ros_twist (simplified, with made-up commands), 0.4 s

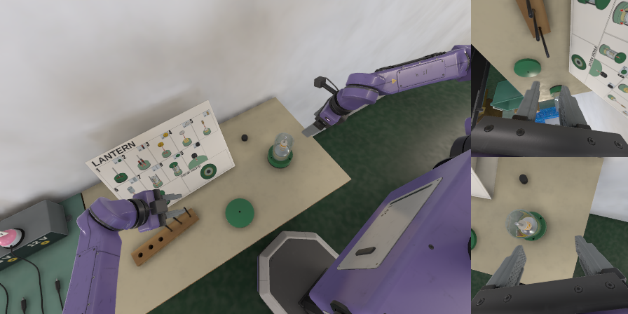R 414 -245 214, 34 7 -94, 21 -98 0, 82. L 505 261 199, -4 -60 -80, 86 -43 27, 34. Base. Camera 249 238 814, 37 -30 -88, -67 -74 -3

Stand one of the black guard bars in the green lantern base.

right_twist: {linear: {x: 0.000, y: 0.000, z: 0.000}, angular: {x: 0.00, y: 0.00, z: 0.00}}
right_gripper: {position: 0.082}
left_twist: {linear: {x: 0.017, y: 0.001, z: -0.014}, angular: {x: 0.69, y: -0.03, z: -0.09}}
left_gripper: {position: 0.034}
cmd_vel: {linear: {x: 0.000, y: 0.000}, angular: {z: 0.000}}
